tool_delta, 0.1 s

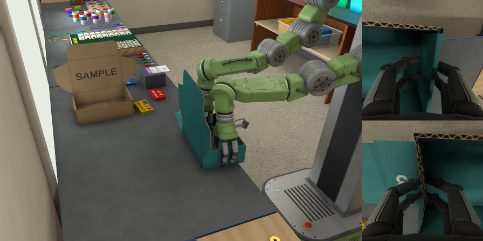R 82 754 1112, -8 100 -3, 34 0 -94, 0, tips 19 -3 143, 18 10 142, -18 7 142, -18 -8 143. L 160 749 892, 6 96 -26, 31 -26 -91, 3, tips 19 8 144, 18 -11 140, -18 -12 140, -18 7 144. Base. Camera 1534, 0 55 84, 100 0 0

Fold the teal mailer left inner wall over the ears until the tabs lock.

R499501503500501500500t500515490i500484493m500489495r500513494 L508498527492503500497t500473483i500529485m500530484r500463474 B500500500
